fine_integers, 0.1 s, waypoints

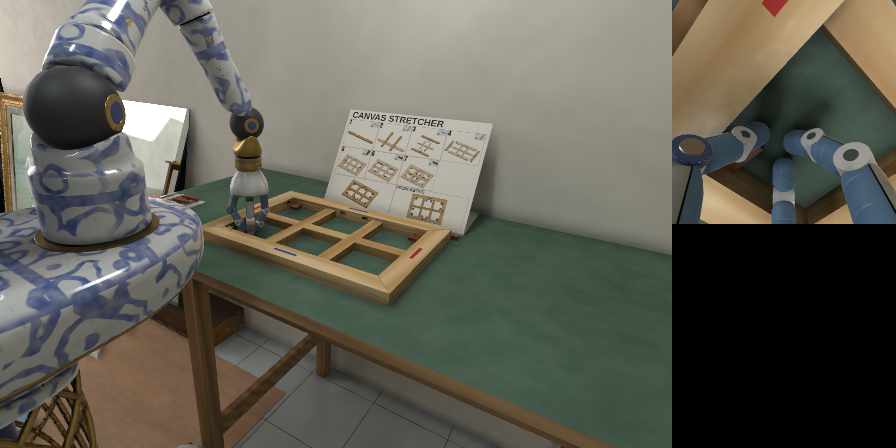R 434 63 17, -1 0 -100, 24 -97 -1, 18, tips 0 -22 147, 7 4 146, -19 11 148. Base. Camera -218 -581 404, 79 49 -38, 54 -84 3
43369,6326,1678,-31140,-3768,157,1817,0,-2163,14727,696,446,14637,-1858,1054,14784,0,0,0

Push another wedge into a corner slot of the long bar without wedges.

42814,6335,1656,-31209,-3637,69,1876,0,-2116,14655,617,443,14659,-1813,1025,14785,4,-57,-6
